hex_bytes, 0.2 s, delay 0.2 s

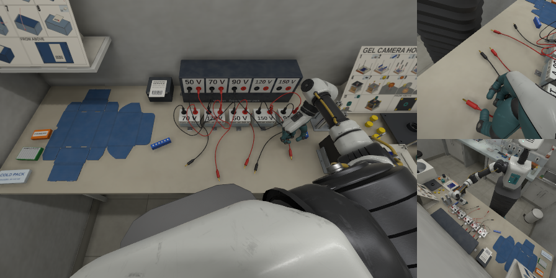R 359 656 354, 23 91 -35, -97 17 -20, 10, tips 17 29 106, 18 65 108, 7 43 74, -10 40 66, -22 39 60. Base. Head -20 60. Camera 713, 0 87 49, 100 0 0

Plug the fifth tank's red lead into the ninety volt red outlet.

7EA80583B78484B858E30800800800800800800800800800800800800800800800800800800800800
